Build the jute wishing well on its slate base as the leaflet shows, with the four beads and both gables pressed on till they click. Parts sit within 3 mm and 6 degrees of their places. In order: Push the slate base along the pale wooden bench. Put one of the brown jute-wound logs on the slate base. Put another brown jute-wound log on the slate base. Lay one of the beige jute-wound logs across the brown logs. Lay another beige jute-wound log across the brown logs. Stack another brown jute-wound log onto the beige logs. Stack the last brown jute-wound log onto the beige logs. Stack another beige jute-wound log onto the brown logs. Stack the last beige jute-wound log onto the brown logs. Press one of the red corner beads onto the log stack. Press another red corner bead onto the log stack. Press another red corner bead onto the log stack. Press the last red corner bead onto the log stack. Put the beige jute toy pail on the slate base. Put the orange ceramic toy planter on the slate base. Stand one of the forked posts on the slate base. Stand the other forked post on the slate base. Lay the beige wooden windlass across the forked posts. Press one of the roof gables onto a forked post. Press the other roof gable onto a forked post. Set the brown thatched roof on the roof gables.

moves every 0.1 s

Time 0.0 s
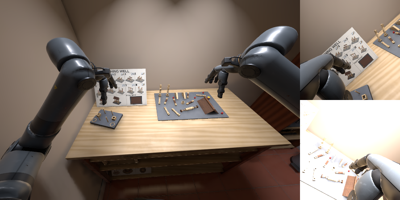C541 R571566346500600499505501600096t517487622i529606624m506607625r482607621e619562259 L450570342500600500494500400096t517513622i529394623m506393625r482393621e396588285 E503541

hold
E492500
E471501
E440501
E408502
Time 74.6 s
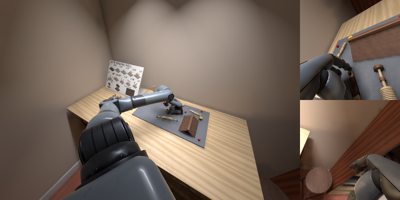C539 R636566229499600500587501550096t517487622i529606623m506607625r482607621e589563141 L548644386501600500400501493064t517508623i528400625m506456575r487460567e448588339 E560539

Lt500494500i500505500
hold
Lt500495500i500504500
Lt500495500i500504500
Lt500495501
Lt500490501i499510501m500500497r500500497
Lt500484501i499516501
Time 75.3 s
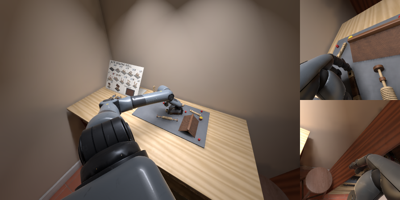C539 R636566229499600500587501550096t517487622i529606623m506607625r482607621e589563141 L548644386501600500400501493054t517501624i528405625m506456574r487460566e448588339 E560539

Lt501483501m500500497r500500497
Lt502482501i499517501m500500497r500500497
Lm500500497r500500497
Lm500500497r500500497
Lm500500497r500500497
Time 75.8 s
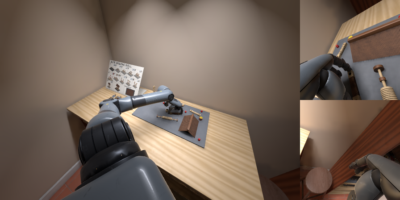C539 R636566229499600500587501550096t517487622i529606623m506607625r482607621e589563141 L548644386501600500400501493052t516500624i528406625m506456569r487460561e448588339 E560539

hold
L500493500m500500497r500499497
L498485500500499500500
L490476503500494501500m500500497
L479472507500487501500t503483501i498518501m500499498r500499499
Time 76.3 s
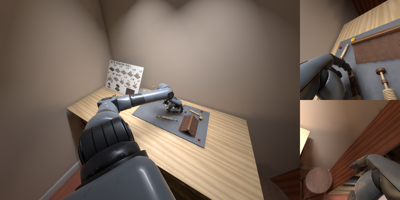C539 R636566229499600500587501550096t517487622i529606623m506607625r482607621e589563141 L546638386500600500401500490052t516500624i528406625m506456565r487459558e445585339 E560539

L466477511500480500500
L456488513500475500500
R499500501 L453494514500473500500
L454496514500472500500
R500500500 L456496514500472501500
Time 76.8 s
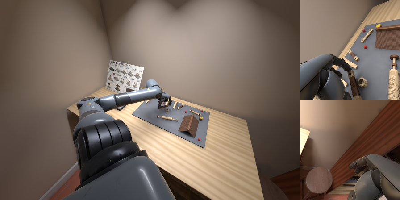C539 R636566229499600500587501550096t517487622i529606623m506607625r482607621e590563141 L524631394500600500415500447053t517500624i528406625m506455564r487458557e428580331 E560539

L456495514500472501500
L455495514500471501500
L456495514500471501500
L456495515500471500500
L456496515500472500500
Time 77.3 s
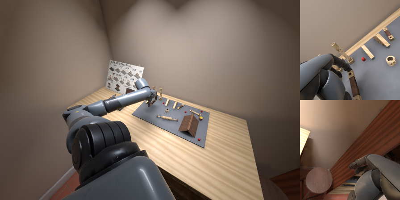C539 R636566229499600500587501550096t517487622i529606623m506607625r482607621e590563141 L503628401500600499450500414053t517500624i528406625m506455564r487458557e420584321 E560539

L455496515500471501500
L456496514500471501500
L456495515500471501500
L455496515500471501500
L456496515500471501500e501501500
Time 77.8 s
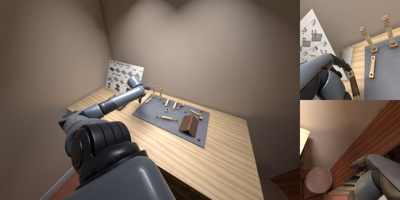C539 R636566229499600500587501550096t517487622i529606623m506607625r482607621e590563141 L479625409501600500501500400053t517500624i528406625m506455564r487458557e418587316 E560539

L456496515500471501500e503500503
L457495515500472501500e504500505
L456495515500472500500e506500508
L456495515500471500500e507499510
L456496515500471501500
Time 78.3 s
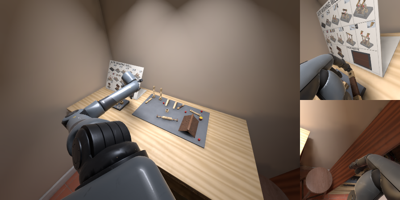C539 R636566229499600500587501550096t517487622i529606623m506607625r482607621e589563141 L453622419501600500557499418053t517500624i528406625m506455564r487458557e421587319 E560539

L456495516500472501500
L456495516500472500500
L459497514500473500500
L464500512500476501500
L475507508500484501500
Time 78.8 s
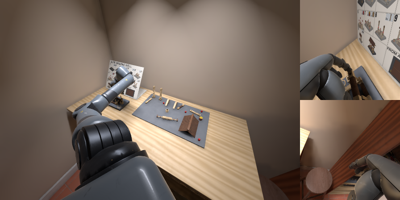C539 R636566229499600500587501550096t517487622i529606623m506607625r482607621e590563141 L430620427501600500590499456053t517500624i528406625m506455564r487458557e427585328 E560539

L489515504500493501500
L497514501t504483501r500499499
hold
L500501500500500500500
hold
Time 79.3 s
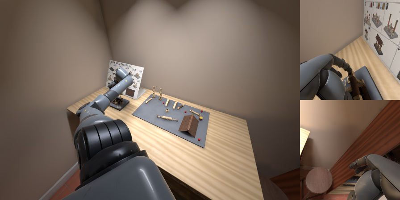C539 R636566229499600500587501550096t517487622i529606623m506607625r482607621e589563141 L427625428501600500592500461053t518500624i528406625m506455564r486457556e429586329 E560539

hold
L501501499498500501500t501483501
L501502499497501501500e501495504
L501505500497501501500
L501509499
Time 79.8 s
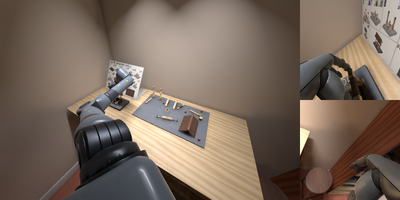C539 R636567229499600500587501550096t517487622i529606623m506607625r482607621e589563141 L427626428499600497592499461053t518500624i528406625m506455564r486457556e430585330 E560539

L501513500
L500517500
L499518499
L500516500
L500510500
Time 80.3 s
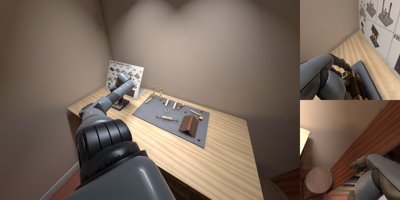C539 R636567229499600500587501550096t517487622i529606623m506607625r482607621e589563141 L427633428499600496592499461053t517500624i528406625m506455564r486457556e431587330 E560539

hold
hold
Lt501484501i498517501
L500501500t500492501i499508501
Lt501500500i500499500
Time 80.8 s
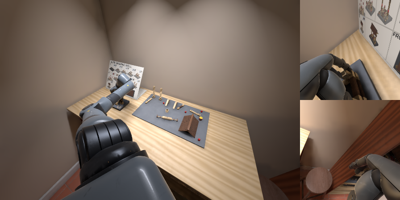C539 R636567229499600500587501550096t517487622i529606623m506607625r482607621e589563141 L427635428499600497592499461054t517501624i528406625m506455564r486457556e431588329 E560539

Lt501501500
Lt501502500i500498500
Lt500502500i500498500
Lt500503500i500497500
Lt500504500m500500502r500501502
Li500498500m500501505r500501505
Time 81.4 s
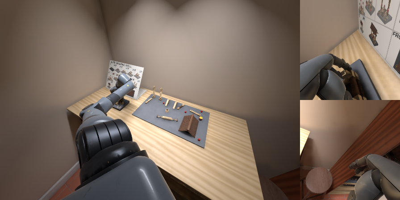C539 R636567229499600500587501550096t517487622i529606623m506607625r482607621e589563141 L427636428499600497592499461062t517506624i528401625m506455565r486457557e432588329 E560539

Lt500502500m500500506r500501505
Lm500500506r500501505
Lm500500506r500501505
Lr500501505
hold
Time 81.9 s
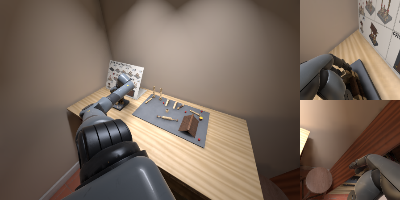C539 R636567229499600500587501550096t517487622i529606623m506607625r482607621e589563141 L427636428499600497592499461063t517507624i528400625m506456574r487459565e432588329 E560539

Lm500500501
Lm500500501
L500495500
L500488500
L500477500
L500467500
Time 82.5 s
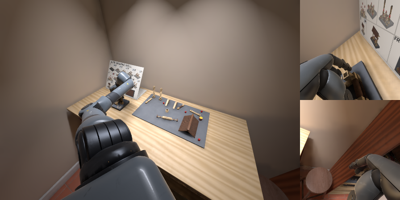C539 R636567229499600500587501550096t517487622i529606623m506607625r482607621e589563141 L427630428499600497592499461063t517507624i528400625m506456575r487459566e431586330 E560539

L507457499500503500500e493485503
L517450498500507500500e492483502
L535458497500515500500
R501500499 L552478495500522500500
L563493493500526500500
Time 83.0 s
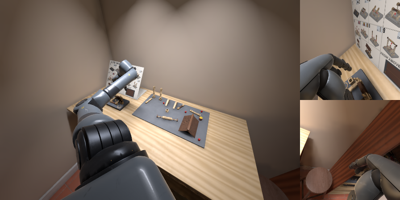C539 R636566229499600500587501550096t517487622i529606623m506607625r482607621e590563141 L442610426498600498582500442063t517507624i528400625m506456575r487459566e428581330 E560539

L566500492500528500500e500504498
L567502490500528499500e501501500
L567502489500528499500e504501503
L567503489500528499500e507502505
R500500501 L567503489500528499500e509501507
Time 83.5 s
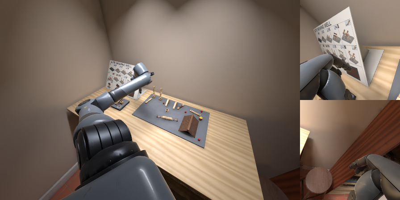C539 R636566229499600500587501550096t517487622i529606623m506607625r482607621e590563141 L477610420497600500542501409063t517507624i528400625m506456575r487459566e430582331 E560539

L567503490500528498500e511497510
L567503490499528498500
L567503489499528498500
R500500499 L569502489500528498500
L569502489500528499500
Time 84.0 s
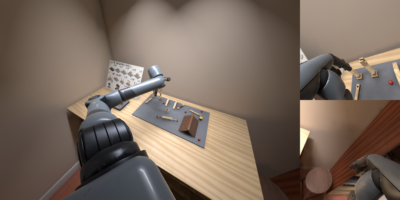C539 R636566229499600500587501550096t517487622i529606623m506607625r482607621e590563141 L513611414498600500492500400063t517507624i528400625m506456575r487459566e438581337 E560539

L567502489500528499500
L566502489499528498500
L567503489499528498500
L565508490500527498500
L563516490500526498500
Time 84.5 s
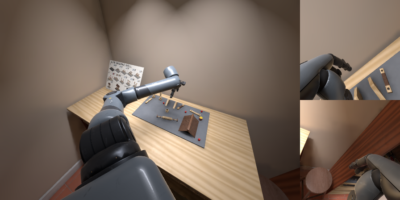C539 R636566229499600500587501550096t517487622i529606623m506607625r482607621e590563141 L545612408499600500448499415063t517507624i528400625m506456575r487459566e456581345 E560539

L549528492500521498500
L531542495500513499500
L514543497500506499500
L504533499
L499520500
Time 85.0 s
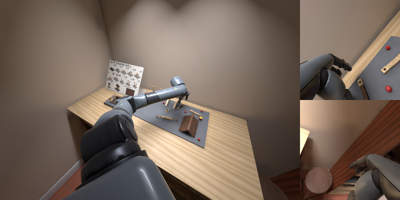C539 R636566229499600500587501550096t517487622i529606623m506607625r482607621e589563141 L563629405500600499427500432063t517507624i528400625m506456575r487459566e467588344 E560539

L499509500
R500500500
R500500500 L501500500
hold
L500504500
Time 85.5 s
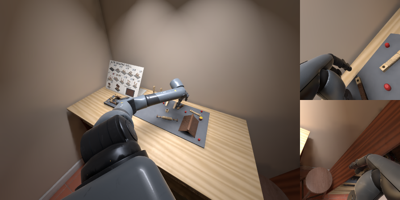C539 R636566229499600500587501550096t517487622i529606623m506607625r482607621e589563141 L563633405501600500427500431063t517507624i528400625m506456575r487459566e467589344 E560539

L500512500
L500518501
L500519501
L500517500
L499515500
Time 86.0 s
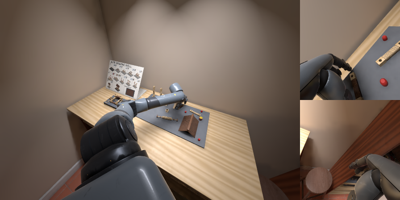C539 R636566229499600500587501550096t517487622i529606623m506607625r482607621e589563141 L564642405501600500427500431063t517507624i528400625m506456575r487459566e468592342 E560539

L500509500
hold
L500500500
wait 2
Lt500495500i500505500
hold
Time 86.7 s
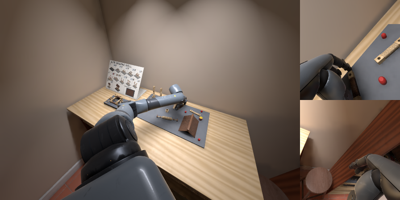C539 R636566229499600500587501550096t517487622i529606623m506607625r482607621e589563141 L564644405501600500427500431061t517506624i528401625m506456575r487459566e468593342 E560539

hold
Lt499496500i499504500
hold
Lt500491501i499509501m500500498r500500498
Lt501485502i499515502m500500497r500500497
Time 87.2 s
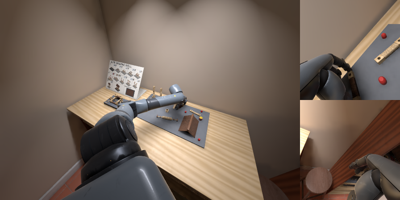C539 R636566229499600500587501550096t517487622i529606623m506607625r482607621e589563141 L563644405501600500427500431054t516502624i528406625m506456574r487459565e468593342 E560539

Lt502484501i499515501
Lt502483501i499517500m500500497r500500497
Lm500500497r500500497
Lm500500497
Lm500500497r500500497
hold
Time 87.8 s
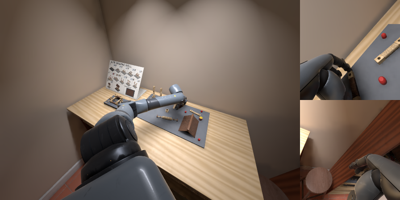C539 R636566229499600500587501550096t517487622i529606623m506607625r482607621e589563141 L563644405501600500427500431053t516501624i528407625m506456569r487459561e468593342 E560539

L500495500m500500497r500499497
L500487500
L498475500500499500500m500500497r500499498e494488506
L496464500500498500500
L482462500500493500500
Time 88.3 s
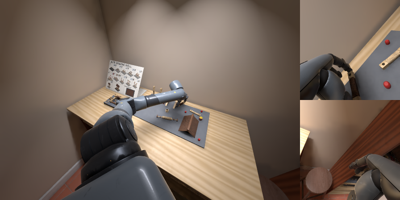C539 R636566229499600500587501550096t517487622i529606623m506607625r482607621e589563141 L563634405501600500428501430053t516501624i528407625m506456565r487458557e466589344 E560539

L463468501500486500500t503483501m500499498r500499499
L446479502499480501500
L438490503499477501500
L437497503499476501500
L438499502500475501500
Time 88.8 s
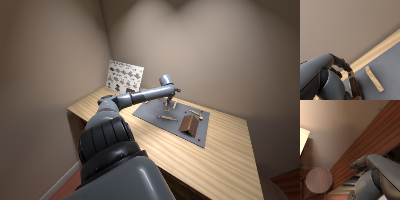C539 R636566229499600500587501550096t517487622i529606623m506607625r482607621e590563141 L539624407501600500453500412054t517501624i528407625m506455563r486457556e445584340 E560539

L439499502500475501500
L438499503499475500500
L437498503499475500500
L436498503500475501500
L437498503500475501500
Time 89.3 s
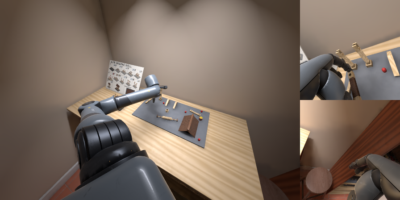C539 R636566229499600500587501550096t517487622i529606623m506607625r482607621e590563141 L503622409501600500502500400054t517501624i528407625m506455563r486457556e429585329 E560539

L437498503500475501500e482502482
L437499503499475501500e484501483
L437499503499474501500e487503484
L437499503500474501500e489503486
L436498504500475501500e490502487
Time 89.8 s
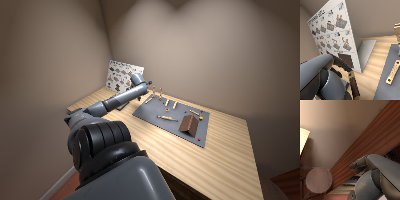C539 R636566229499600500587501550096t517487622i529606623m506607625r482607621e590563141 L469621411502600500547499412054t517501624i528407625m506455563r486457556e421587320 E560539

L436498504500475501500e493501490
L437498503500475501500e495501492
L437499502500475501500e496500495
L437499502500475501500e497499498
L442499503500477501500e499498501
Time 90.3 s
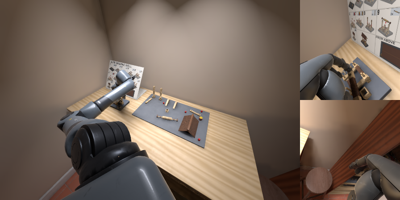C539 R636566229499600500587501550096t517487622i529606623m506607625r482607621e590563141 L439620413501600500579499438054t517501624i528407625m506455563r486457556e418587316 E560539

L448502503500479500500e501498503
L463508501500485500500e501499502
L482515500500493501500
L495514500
hold
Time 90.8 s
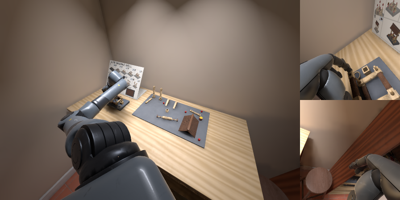C539 R636566229499600500587501550096t517487622i529606623m506607625r482607621e590563141 L419624414501600500592499461054t517501624i528407625m506455563r486457556e418587316 E560539

hold
hold
L500502500498499501500
L501504501496499502500
R500500500 L501506501497500502500
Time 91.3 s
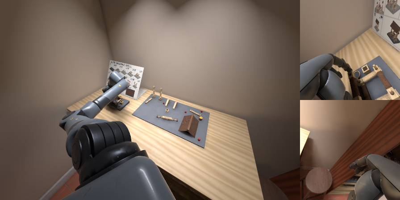C539 R636566229499600500587501550096t517487622i529606623m506607625r482607621e590563141 L420625414499600497592500462054t517501624i528407625m506455563r486457556e419587318 E560539

L500509500
L500513499
L499516499
L499517500
R500500501 L500516501
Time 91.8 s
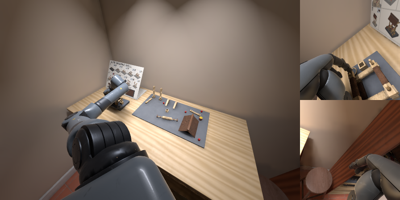C539 R636566229499600500587501550096t517487622i529606623m506607625r482607621e589563141 L419633414499600496592500462054t517501624i528407625m506455563r486457556e420589317 E560539

R500500500 L501509500
hold
hold
hold
Lt502488501i499512501
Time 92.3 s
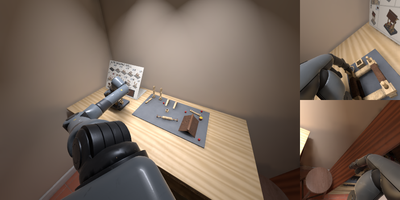C539 R636566229499600500587501550096t517487622i529606623m506607625r482607621e589563141 L420635414499600497592500462054t517501624i528407625m506455563r486457556e421590317 E560539

Lt501496501i500504501
Lt500501500i500499500
Lt500501500i500499500
Lt500502500i500499500
Lt500502500i500498500
Lt500505500i500495500m500501502r500501502
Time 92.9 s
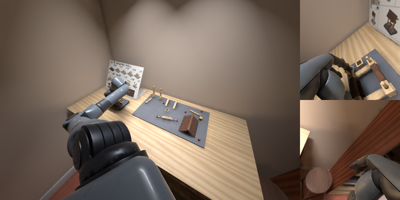C539 R636566229499600500587501550096t517487622i529606623m506607625r482607621e589563141 L420635414499600497592500462059t517504624i528403625m506455563r486457556e421590317 E560539

Lm500501506r500501505
Lt500502500m500500507r500501505
Lm500500506r500501505
Lm500500506r500501505
Lm500501505r500501505
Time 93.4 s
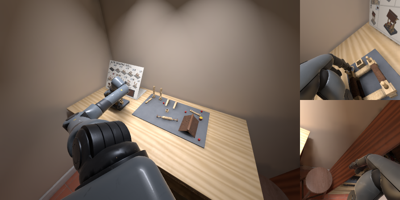C539 R636566229499600500587501550096t517487622i529606623m506607625r482607621e589563141 L420635414499600497592500462063t517507624i529399625m506456572r487459564e421590317 E560539

hold
Lt500501500
hold
L500499500
L500494500
L500486500
L503477501
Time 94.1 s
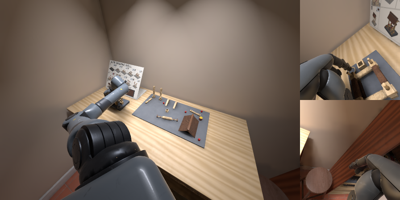C539 R636566229499600500587501550096t517487622i529606623m506607625r482607621e589563141 L420633414499600497592500462064t517508623i529399625m506457575r487459566e420589317 E560539

L510472501500501500500e498490506
L528475504500503500500e503491510
L545482507500505500500e510496514
L556491509501507499500e515500517
L561499509501508499500e518502518
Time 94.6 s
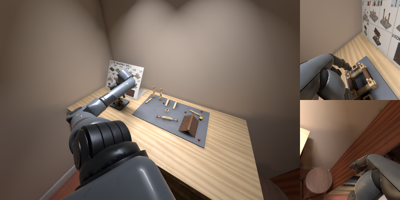C539 R636566229499600500587501550096t517487622i529606623m506607625r482607621e589563141 L437621417499600498589500455064t517508623i529399625m506457575r487459566e424586323 E560539

L561501508500508499500e521502519
L561501508500507499500e524501520
L561501508501507499500e526501520
L559502508501507499500e527501519
L559503508501507499500e529501518
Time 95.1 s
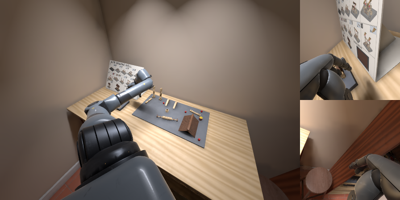C539 R636566229499600500587501550096t517487622i529606623m506607625r482607621e589563141 L470622421499600499582500443064t517508623i529399625m506457575r487459566e437587334 E560539

R500500501 L558504507501507498500e531501517
L549512506501506498500
R500500500 L537522505500505499500
L520525503
L507521501
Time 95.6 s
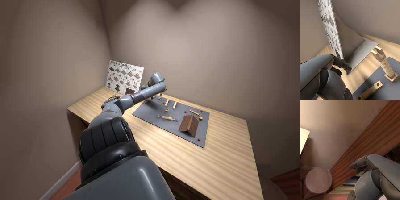C539 R636567229499600500587501550096t517487622i529606623m506607625r482607621e589563141 L493630423500600499577500436064t517508623i529399625m506457575r487459566e451589340 E560539

L501512499
L499504499
hold
R500500499 L501500500
L501500500
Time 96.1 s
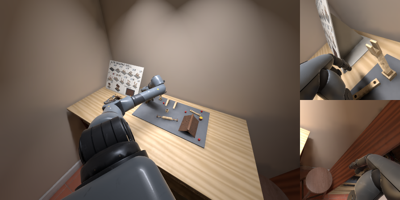C539 R636566229499600500587501550096t517487622i529606623m506607625r482607621e589563141 L494633423501600500577499436064t517508623i529399625m506457575r487459566e452591339 E560539

hold
Li500499500m500500504
Lt500502499i500497499m500498520
Lt500504499i500496499m500477541
Li500496498m500445544
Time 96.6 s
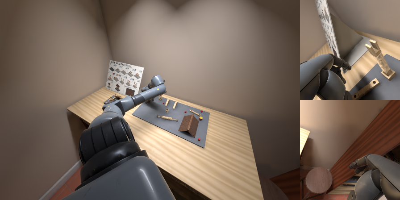C539 R636566229499600500587501550096t517487622i529606623m506607625r482607621e589563141 L494633423501600500577499436068t517509623i529397624m506454596r487459566e452591339 E560539

Lt500503499m500446529
Lm500458509
Lt500501500m500481500
hold
hold
